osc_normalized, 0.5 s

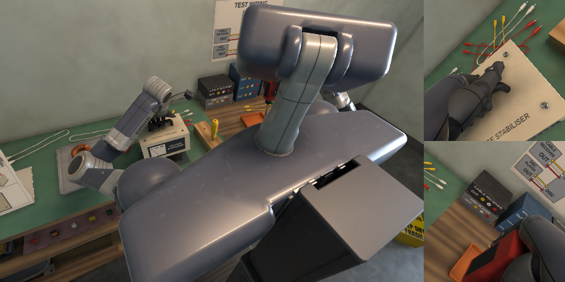R 397 -374 320, 0 0 -100, 100 0 0, 36, tips 16 13 124, 20 64 127, 3 63 127, -12 55 122, -28 56 109. L 457 71 198, -26 3 -96, -96 10 26, 0, tips 64 -96 80, 22 -66 97, 4 -67 102, -13 -63 97, -33 -107 101. Base. Camera -118 230 789, 57 -38 -73, -48 -87 8

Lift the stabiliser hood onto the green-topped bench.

[0.000, 0.000, 0.000, 0.000, 0.000, 0.000, 0.57, 0.000, 0.000, 0.000, 0.000, 0.000, 0.000, 0.000, 0.000, 0.000, 0.000, 0.000, 0.000, 0.000, 0.000, 0.000, 0.359, -0.030, 0.333, 0.011, 0.115, -0.003, 1.00, 0.000, 0.000, 0.000, 0.000, 0.000, 0.000, 0.000, 0.000, 0.000, 0.000, 0.000, 0.000, 0.000, 0.000, 0.000, 0.000, 0.000, 0.000]
